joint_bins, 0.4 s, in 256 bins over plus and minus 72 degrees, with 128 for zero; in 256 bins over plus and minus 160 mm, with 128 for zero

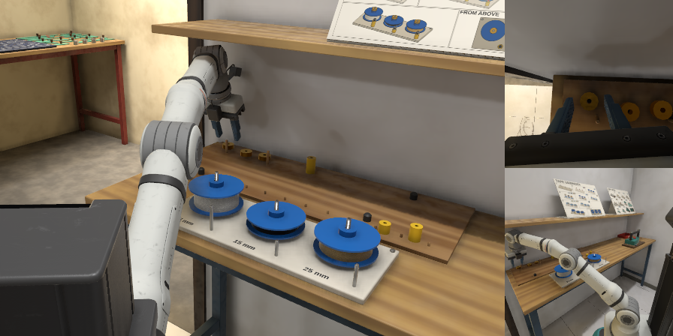R joints 11 46 36 -8 77 22, 794 -173 44, 33 -21 -92, -53 -85 0, 46. Torso joints 121. Base. Camera -397 -123 438, 92 -9 -38, -9 -100 3

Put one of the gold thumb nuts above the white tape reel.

128 126 137 128 121 129 106 128 128 128 128
